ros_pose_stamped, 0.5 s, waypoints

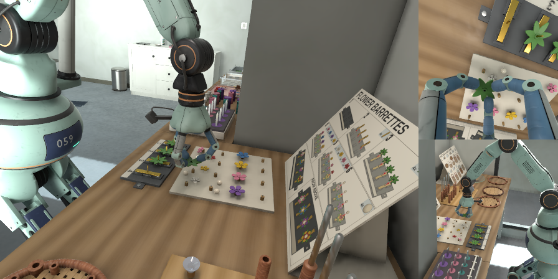R 465 -58 71, 2 0 -100, 17 99 0, 28, tips 0 -25 132, 13 7 132, -21 13 132. Base. Camera 626 -591 383, -19 89 -41, 97 25 8
pose: {position: {x: 0.4649, y: -0.0576, z: 0.0713}, orientation: {x: 0.086, y: 0.996, z: 0.000, w: 0.011}}
gripper: {position: 0.0278}
thumb: {thumb_x: 0.0000, thumb_y: -0.0254, thumb_z: 0.1324}
index: {index_x: 0.0134, index_y: 0.0074, index_z: 0.1324}
middle: {middle_x: -0.0213, middle_y: 0.0132, middle_z: 0.1324}
base: {forward: 0.0000, left: 0.0000, turn_left: 0.000}

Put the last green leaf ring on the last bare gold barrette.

pose: {position: {x: 0.3546, y: -0.0582, z: 0.0544}, orientation: {x: 0.069, y: 0.998, z: -0.001, w: 0.003}}
gripper: {position: 0.0129}
thumb: {thumb_x: 0.0000, thumb_y: -0.0218, thumb_z: 0.1306}
index: {index_x: 0.0101, index_y: 0.0055, index_z: 0.1299}
middle: {middle_x: -0.0183, middle_y: 0.0082, middle_z: 0.1304}
